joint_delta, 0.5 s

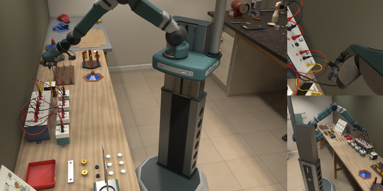R joints 59 47 90 -9 -33, 420 -607 273, -11 -45 -89, 83 -53 16, 0, tips 19 36 105, 19 56 107, 6 45 63. Torso joints 828. Base. Camera 1353 645 947, -72 -47 -50, -55 83 1

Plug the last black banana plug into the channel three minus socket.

R439612376475376500t502521486i504481486m500500500 B500500500
